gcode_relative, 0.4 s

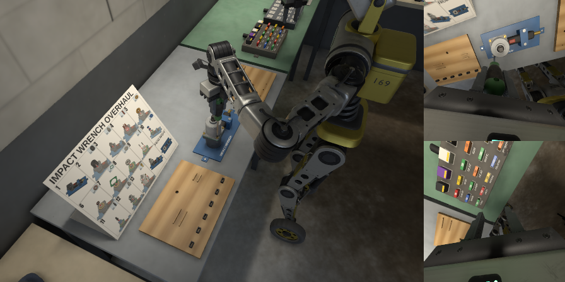R 329 -430 190, 0 0 -100, -77 -64 0, 46. L 383 318 244, 1 0 -100, -47 -88 0, 32. Base. Camera 126 927 911, 26 -56 -79, -91 -42 0

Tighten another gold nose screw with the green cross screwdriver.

T2 G91 G1 X0.7 Y0.2 Z4.0 A0.0 B0.0 C20.7 S0.0
